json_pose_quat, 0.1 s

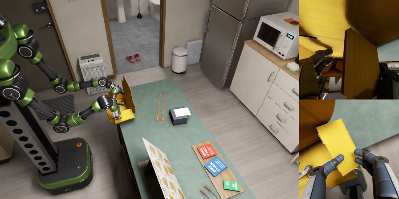R 611 -204 947, 26 -5 -96, -25 -97 -2, 25, tips 0 -21 145, 12 21 147, -12 21 147. L 653 5 866, 23 -74 -63, 96 29 1, 80, tips 0 51 145, 12 -47 146, -12 -46 147. Base. Camera 598 -1238 2064, 17 70 -69, 97 -25 -2
{"right": {"position": [0.611, -0.204, 0.947], "rotation": [0.006, 0.982, -0.129, 0.136], "gripper": 0.025, "thumb": [0.000, -0.021, 0.145], "index": [0.012, 0.021, 0.147], "middle": [-0.012, 0.021, 0.147]}, "left": {"position": [0.653, 0.005, 0.866], "rotation": [0.348, 0.540, 0.724, -0.253], "gripper": 0.080, "thumb": [0.000, 0.051, 0.145], "index": [0.012, -0.047, 0.146], "middle": [-0.012, -0.046, 0.147]}, "base": [0.000, 0.000, 0.000]}

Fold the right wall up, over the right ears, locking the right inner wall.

{"right": {"position": [0.624, -0.210, 0.945], "rotation": [-0.005, 0.987, -0.033, 0.158], "thumb": [0.000, -0.022, 0.146]}, "left": {"position": [0.651, 0.007, 0.854], "rotation": [0.346, 0.551, 0.721, -0.239], "gripper": 0.077, "thumb": [0.000, 0.048, 0.145], "index": [0.012, -0.045, 0.147]}}
